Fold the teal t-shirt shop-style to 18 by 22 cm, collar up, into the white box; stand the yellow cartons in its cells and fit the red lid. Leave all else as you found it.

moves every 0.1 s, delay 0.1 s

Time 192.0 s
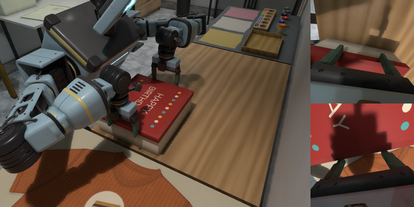C540 R468651392501600503587500451100e413610338 L509651463499600499587500451100e548609530

R500488499499500500500 L500488501
R501486501 L500486499
R501488502 L499487498
R503492505 L497491495
R504496508 L495495492
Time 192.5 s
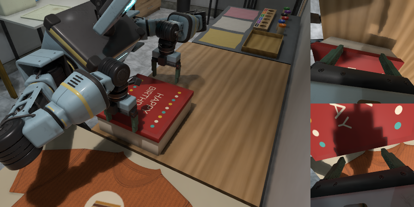C540 R469645393501600502587500451100e415607338 L508645462499600498587500451100e547605528

R506498509 L495498490
R506499510 L495500490
R504501508 L496502492
R503503505 L497503495
R502504503 L498504497
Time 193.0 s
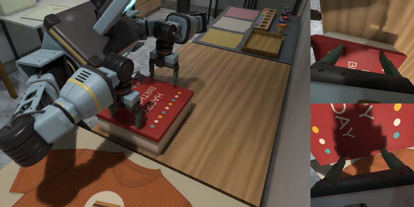C540 R471645397501600502587500451100e421606339 L506645458499600498587500451100e547605523

R502504502 L499504498
hold
R500501501
hold
L500500500
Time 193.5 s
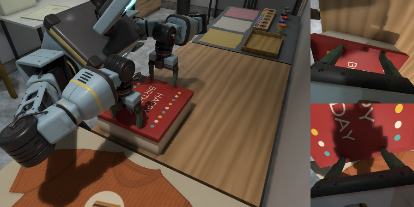C540 R472646398501600502587500451100e422607339 L506646457499600498587500451100e547605522

hold
R500502500 L500502500
R500504500 L500504500
R500505500 L500505500
R500505500 L500505500
R500505500 L500505500501500500500
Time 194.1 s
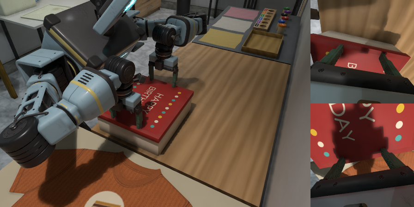C540 R472648398501600502587500451100e422607339 L505648457499600498587500451100e547606522

R500505500 L500505499
L500506499
L500505499
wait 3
R500500499 L500500500
R499494499499500500500 L500494500
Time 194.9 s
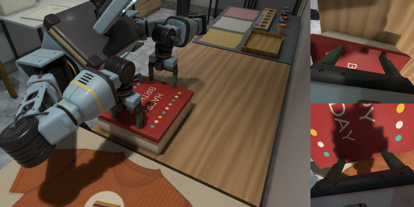C540 R472647398501600502587500452100e422608339 L505648457499600499587500451100e547606522

R499487498 L501487501
R498481498499500500500 L501482503500499500500
R495481494 L503481506
R492481489 L506481510e497482513
R487481482500501500500 L511480515500498500500e497479524
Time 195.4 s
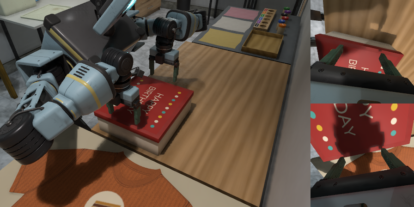C540 R470639395501600500587500451100e419604339 L507639460499600499588500452100e546600525

R482480477500502500500 L514479520e497483529
R480479473500503500500 L516479524500498500500
R479481472 L517480525500498500500
R479483473499502500500 L517483524500498500500e495493529
R481485476499502500500 L515485521501498500500e493488528
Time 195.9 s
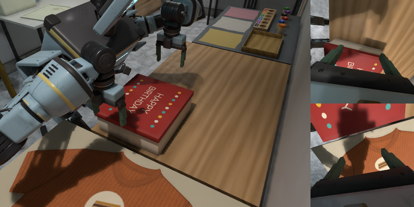C540 R459628381501600500585499448100e402604338 L516628472499600499590500456100e544595541

R485489482500502501500 L511489516501498500500e494491520
R491494488 L508493511e496496512
R496497493
hold
L500500500
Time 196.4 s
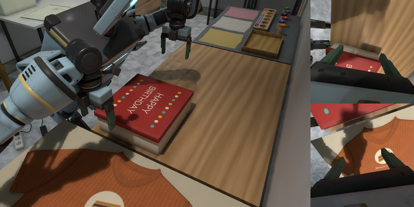C540 R455625375500600500584500446100e396605338 L519625477499600500590501457100e542592548

hold
hold
hold
hold
hold
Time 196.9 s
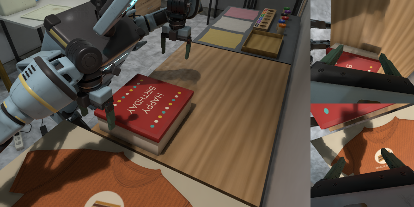C540 R455625375500600500584500446100e396605338 L519625477499600500590500457100e542592548

hold
hold
hold
hold
hold
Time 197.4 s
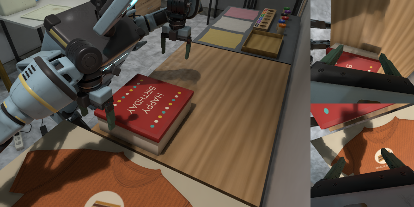C540 R455625375500600500584500446100e396605338 L519625477499600500590500457100e542592548

done
